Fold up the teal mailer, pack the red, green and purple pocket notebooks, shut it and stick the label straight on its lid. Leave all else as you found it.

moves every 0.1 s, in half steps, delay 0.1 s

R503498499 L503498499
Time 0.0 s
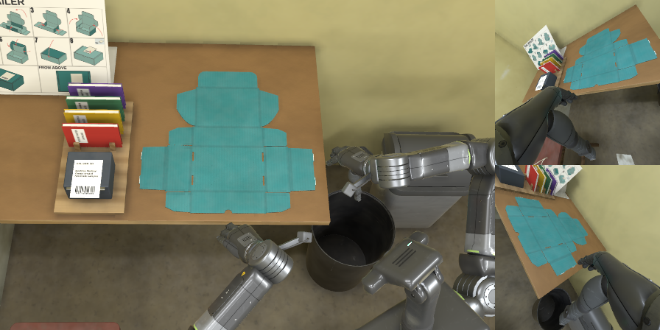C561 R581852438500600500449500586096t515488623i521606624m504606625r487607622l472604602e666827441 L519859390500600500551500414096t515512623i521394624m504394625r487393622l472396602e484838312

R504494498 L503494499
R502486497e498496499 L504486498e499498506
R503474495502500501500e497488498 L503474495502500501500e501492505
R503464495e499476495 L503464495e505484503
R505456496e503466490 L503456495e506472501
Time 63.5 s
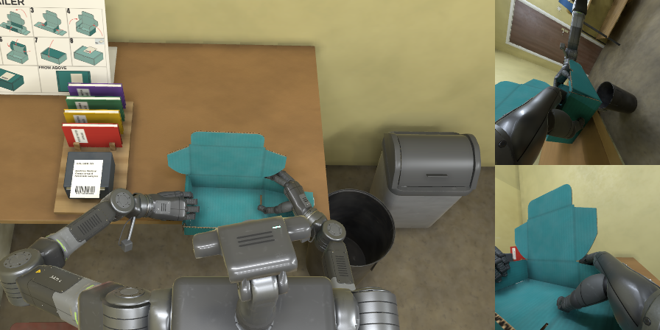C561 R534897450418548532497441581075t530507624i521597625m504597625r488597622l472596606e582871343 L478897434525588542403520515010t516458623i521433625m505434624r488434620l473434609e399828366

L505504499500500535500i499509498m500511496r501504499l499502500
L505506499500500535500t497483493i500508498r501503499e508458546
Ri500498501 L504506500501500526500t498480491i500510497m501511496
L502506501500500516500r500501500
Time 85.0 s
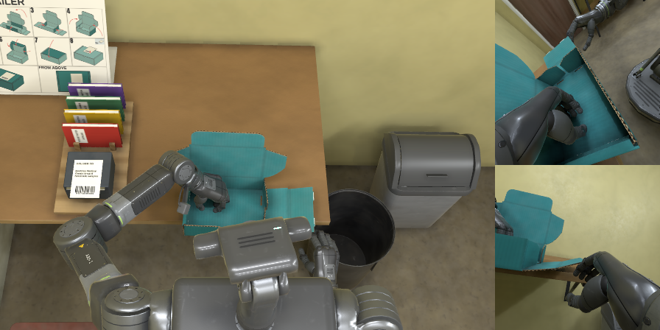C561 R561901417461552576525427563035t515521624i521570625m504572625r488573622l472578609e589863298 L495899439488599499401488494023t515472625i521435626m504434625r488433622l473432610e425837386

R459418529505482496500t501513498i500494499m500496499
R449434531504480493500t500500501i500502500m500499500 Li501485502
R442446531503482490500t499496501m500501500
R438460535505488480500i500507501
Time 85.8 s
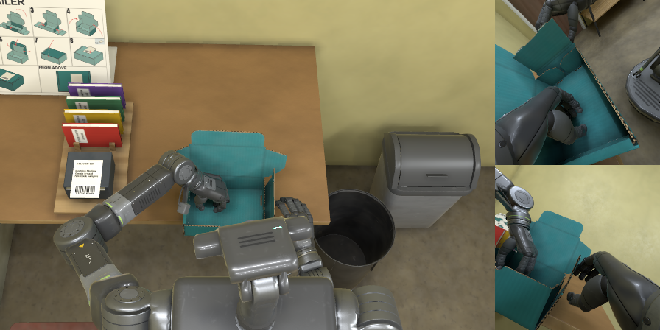C561 R537883430474560576484420558035t515522625i521574626m504571625r488572622l472574609e582868307 L495899439488599499401488494023t515472625i521434625m504434625r488433622l473432610e425838386

R454510515508508419500
R463512511506492420500i500499499e490508522
R470514508500472426500e591512563
R480514507494458431500e667502607 Li501486502
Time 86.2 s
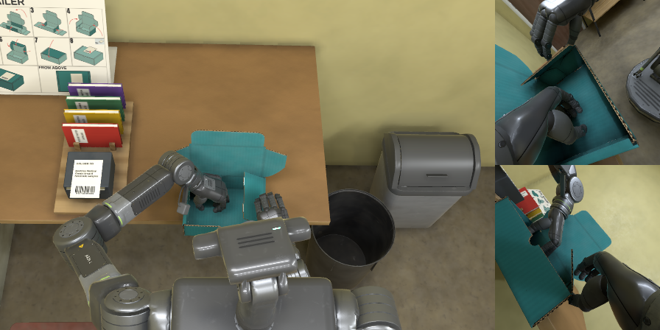C561 R531885432500563578445435552035t515522625i520573625m504571625r488572622l472574609e579870312 L495899439488599499401488494024t515472625i521433625m504434625r488433622l473432610e425838386

R487516502490450438500i502499500e687478643
R495522501485442451500i502498500e686444670
R497528501475438464500e661412680 Li500486502
R502526501472444477500i501497500e622392667
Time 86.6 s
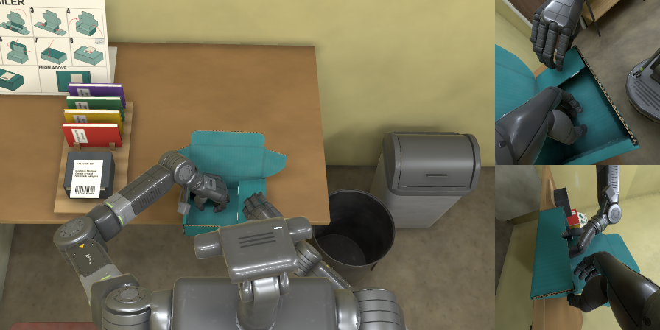C561 R529889432496570571410466528037t514521625i522574625m504572625r488572622l472574609e615860344 L495899439488599499401488494023t515472625i521434625m504434625r488433622l473432610e425838386

R505524503470452487500i500496500e584388645
R507526504470458487500t502502499e551396625
R503526506473470475500t501502500i500495500e511428604
R496526507479482460500t500501500e478460585
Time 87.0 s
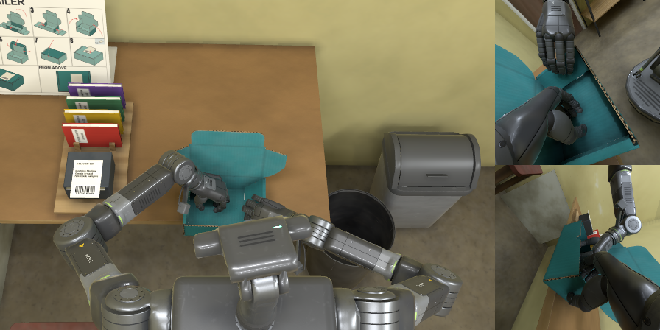C561 R530894432488583555402482506034t516523624i522573626m504571625r488572622l472574609e626841369 L495899439488599499401488494023t515472625i521434625m504434625r488433622l473432610e425838386

R490522506484492456500t500499500i500496500 Li500486503
R492516505491498460500
R496508502495500476500t500499500
Li500486502
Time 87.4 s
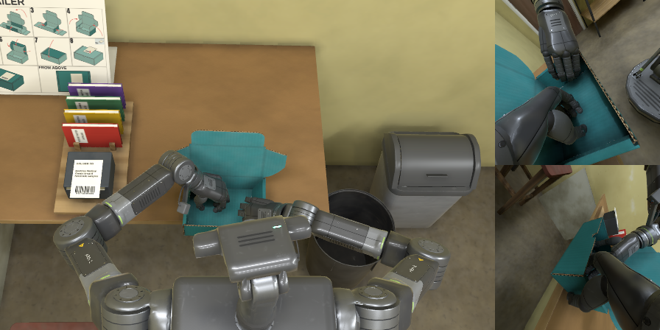C561 R529898432509587549400509503034t515522624i522570626m504572625r488572622l472574609e619840379 L495899439488599499401488494023t515472625i521434626m504434625r488433622l473432610e425838386

hold
Ri499499499
R499500502i499497499r500499500
R502500501t500505500i500498500m500495500r500495500l500495500
R503500502497496501500i501500500r500495500
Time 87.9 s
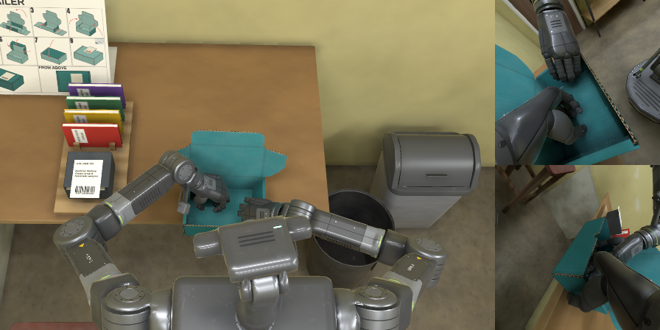C561 R529898432509587548400509503034t515522624i521570625m504571625r488572622l472574609e619840379 L495899439488599499401488494023t515472625i521435626m504434625r488433622l473432610e425838386

R507500504496494500500i500501500r500494500
R509500505496494500500t500504500m500495500r500494500l500495500 Li500486501
R510500503496494500500t500504500m501500500r500494500l500495500
R510500503496494500500t500504500m500500499r500494500l500494500
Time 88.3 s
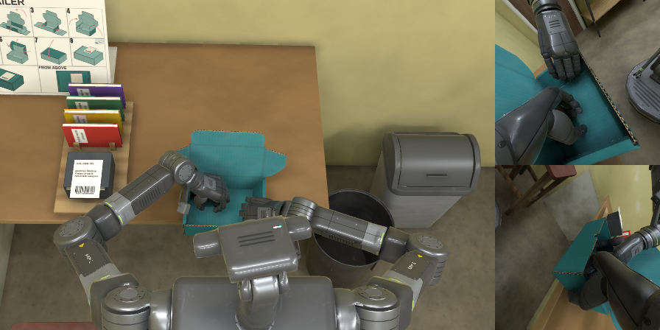C561 R530898432507588547400509499027t515528624i521572625m504567626r488564622l472567610e620837381 L495899439488599499401488494023t515472625i521434625m504434625r488433622l473432610e425838386

R511500502496494500500t499504500m500500499r500494500l500494500 Li500486502
R511502502496494500500t499504500i500499500r500499499l500494500
R512502503497494501500t499504500i500499500m500499500l500494500
R515502502498494499500t501506498i500495499m500498499r500503499l500506500
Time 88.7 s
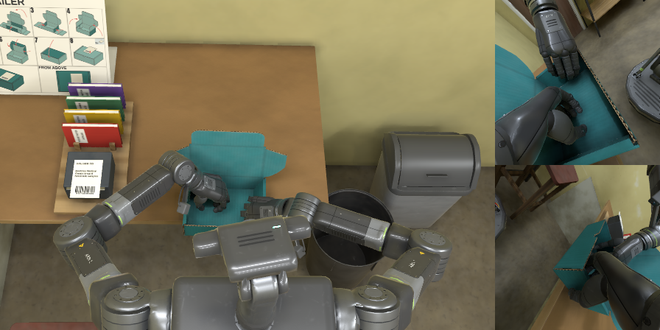C561 R531898432505589545401508494025t515531625i521574626m504569625r487563622l472560610e621835382 L495899439488599499401488494023t515472625i521434625m504434625r488433622l473432610e425838386

R513502501496494500500t502516494i500487497m500494498r500501499
R513502501496496500500t503526488i500481495m500490497r500501500
R512502500497496505500t503525489r501498499
R512502500497498510500t502523490i500481496m501489497r501496499 Li500488503m501500500
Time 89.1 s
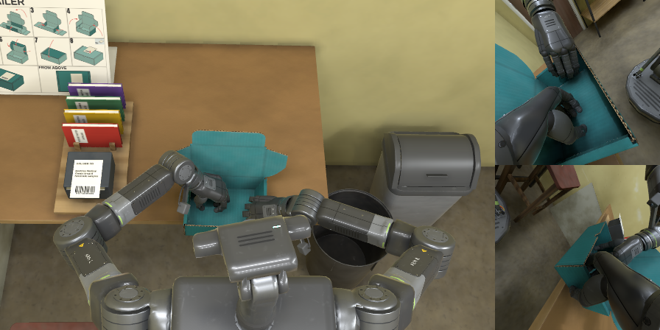C561 R533898432502590543401507490020t516537623i521574625m503570625r487565622l472566610e622833382 L495899439488599499401488494024t515472625i521433625m504434625r488433622l473432610e425838386

R510500499497500512500i500482496 Li500489503
R507498500498500515500i499483496m501491497r500495499
R505496499498500515500t503518492m500492497l501498500 Li500488502
R503494499498500515500t503517493i499489497m500494499r500498500 Lm499500500
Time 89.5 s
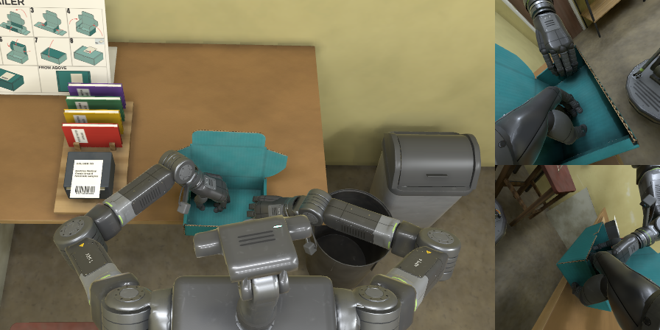C561 R534898432494591542401498489004t515544620i521564624m504563624r488562621l472567610e625832380 L496899439488599499401488494023t515472625i521434626m505434625r488433622l473432610e425838386

R503494499498500515500r500497499l500498500
R503492499500500516500i500488497m500493498l500498500
R504492500499500518500t503518492i500487496m500491497r500496499l500497500
R504492500499500518500i500486496 Li500488501
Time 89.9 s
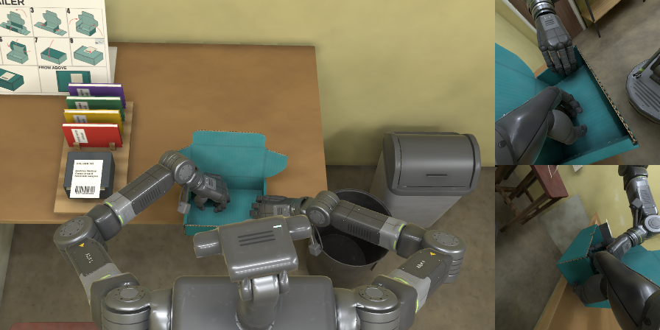C561 R535898432485590541401488489004t515545621i521564625m504563625r487563621l472564610e627831378 L495899439489599499401488494023t515472625i521434626m504434625r488433622l473432610e425838386

R504492500499500513500r501495498l500497499
Rt503519491m501491496
R502492501
Li499492502
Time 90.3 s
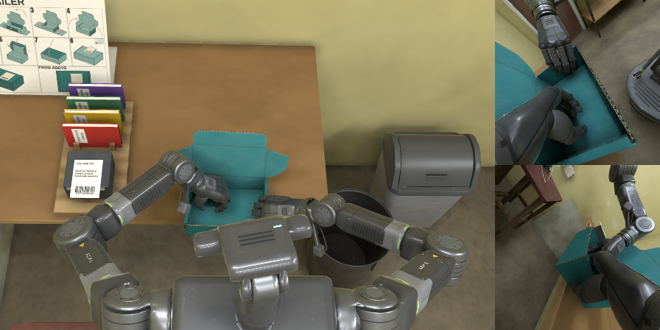C561 R535898432479589540402482489004t515544622i521563625m504562625r488562621l472563609e628831378 L496899439489599499401489494025t515472625i521431625m504434625r488433622l473432610e425838386

hold
Rt502514494i499491497m500494497r500497499l500499500 Li499493502
R502490501t501504498i500497499m500498499r500499500
R500488500501502503500t500499500i500501500m500501500r500501500l500501500 Li500493501
R499482502497504501500t500499500i500501500m500501500r500501500l500501500 Li500494501
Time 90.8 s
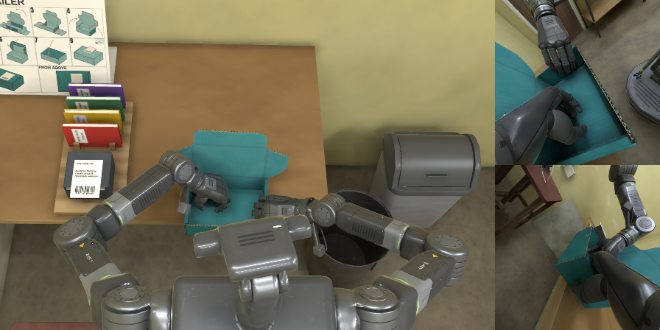C561 R535898432479589540402482489006t515542622i521564625m504563625r488563622l472564609e628831378 L496899439489599499401489494024t515472625i521432626m504434625r488433622l473432610e425838386

R496474502494506499500t499499500i500502500m500502500r500502500l500502500e502482513
R491460507486512492500t500498500i500502500m500502500r500502500l500502500 Li500494501
R487450511481516484500t500490501i500506500m500506500r500506500l500507500 Li500494502
R485446517473516482500t500484501i500507500m500506500r500506500l500507500 Li500495502
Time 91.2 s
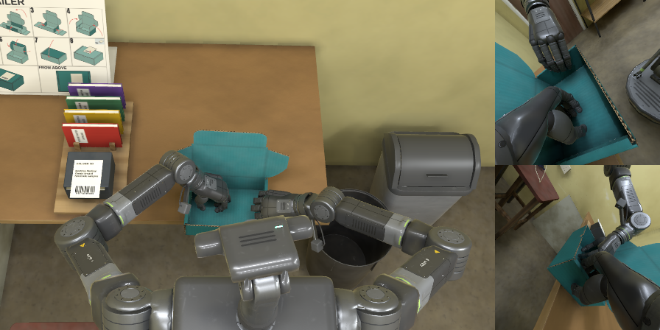C561 R534891433487593534401487498013t515538623i521567625m504566625r488566622l473568609e628827382 L496899439489599499401488494024t515472625i521433625m504434625r488433622l473432610e425838386

R491450523471514483500t500482501i500504500m500503500r500504500
R502454529468506483500t500490501i499500500m500501500
R511462525468500488500t500497501i500498500
R522478513478498494500 Li500495501
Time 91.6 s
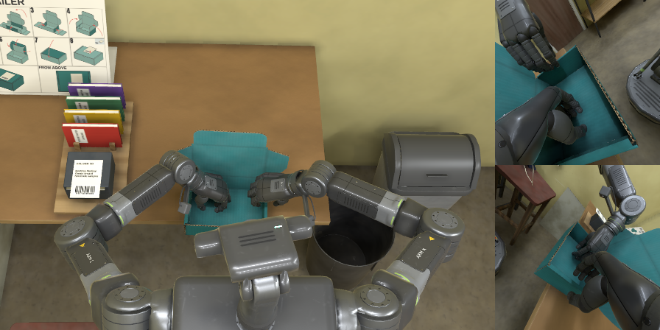C561 R535882437499599513400499505032t515523624i521571625m504570625r488570622l473573609e623821390 L496899439489599499401489494023t515472625i521434626m504434625r488433622l473432610e425838386

R529496498
R522514494
R506524497
R500524500 Li500495501
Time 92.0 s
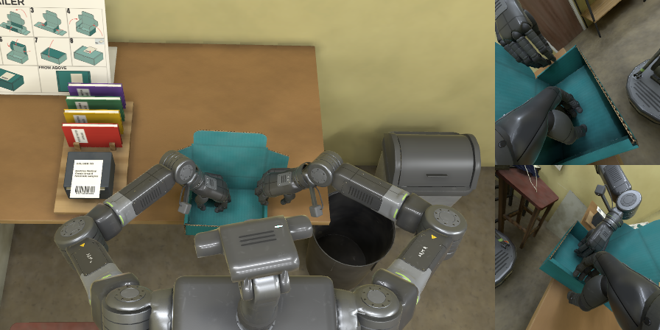C561 R539883437499600509400499504030t515524624i521569625m504570625r488570622l473573609e624821389 L496899439489599499401489494023t515472625i521434626m504434625r488433622l473432610e425838386

R502524501
R504524500i500503502
R504524500 Li500497500
R506524501499500495500i499505502
